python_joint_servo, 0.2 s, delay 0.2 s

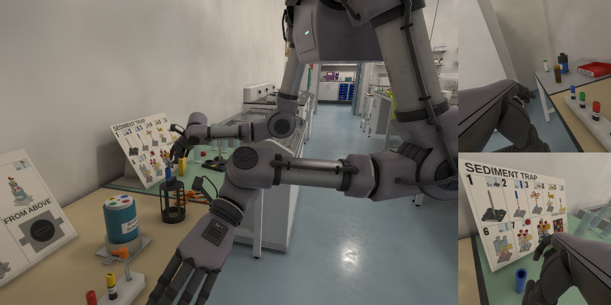R joints 3 6 83 -22 -56 86, 517 -375 913, 36 20 -91, 36 -93 -6, 22, tips 16 20 110, 23 70 109, 5 44 73, -11 40 65, -27 38 58. L joints -29 4 122 134 67 -82, 325 315 931, 44 12 -89, -16 -96 -21, 96, tips 15 12 123, 26 -105 124, 5 -106 125, -16 -106 122, -40 -102 103. Torso joints 629. Base. Camera 204 681 1284, 7 -95 -29, -100 -7 0
right.servo_j([0.057, 0.105, 1.449, -0.391, -0.981, 1.504])
right.gripper.move(0.022)
right.move_thumb(0.016, 0.020, 0.110)
right.move_index(0.023, 0.070, 0.109)
right.move_middle(0.005, 0.044, 0.073)
right.move_ring(-0.011, 0.040, 0.065)
right.move_little(-0.027, 0.038, 0.058)
left.servo_j([-0.512, 0.062, 2.137, 2.341, 1.164, -1.439])
left.gripper.move(0.096)
left.move_thumb(0.015, 0.012, 0.123)
left.move_index(0.026, -0.105, 0.124)
left.move_middle(0.005, -0.106, 0.125)
left.move_ring(-0.016, -0.106, 0.122)
left.move_little(-0.040, -0.102, 0.103)
torso.move(0.629)
base.move(0.000, 0.000, 0.000)

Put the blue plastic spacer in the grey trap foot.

right.servo_j([0.064, 0.101, 1.420, -0.402, -0.960, 1.515])
right.gripper.move(0.027)
right.move_thumb(0.015, 0.017, 0.108)
right.move_index(0.023, 0.075, 0.109)
right.move_middle(0.005, 0.044, 0.075)
right.move_ring(-0.011, 0.039, 0.066)
right.move_little(-0.027, 0.037, 0.059)
